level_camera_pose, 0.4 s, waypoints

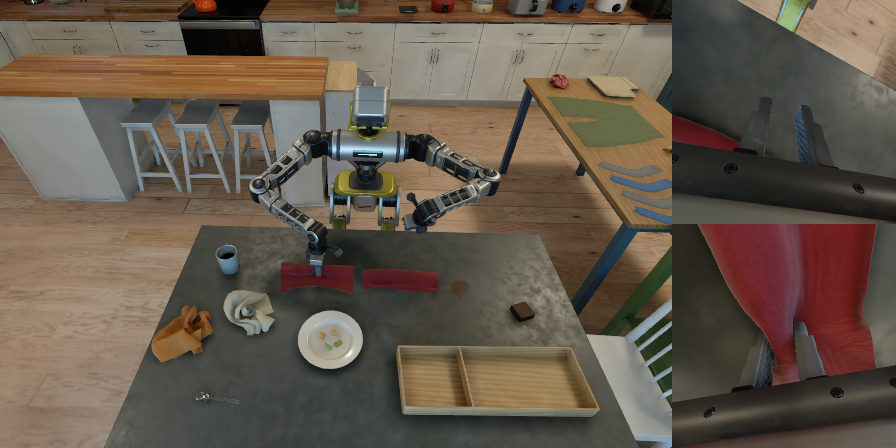R -77 1195 1021, 0 100 0, -12 0 -99, 21. L 285 1039 1097, -6 87 49, 98 -4 19, 26. Base. Camera 1210, -1 68 73, 100 1 0
R481799505500600500488500401021 L571760524494587549598496519026 B500500500

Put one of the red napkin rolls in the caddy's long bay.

R481799505500600501488501401015
